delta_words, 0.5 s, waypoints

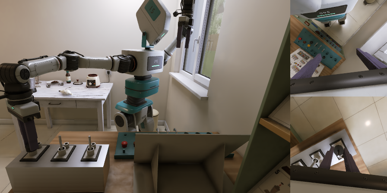R -396 362 453, 0 100 0, -84 0 54, 35. L 246 -7 1023, 0 100 0, 59 0 81, 128. Base. Camera 539, 2 33 94, 100 -5 0

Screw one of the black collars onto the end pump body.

R down 3 near 1 cw 10 close 10 L right 0 tipaway 0 B500500500
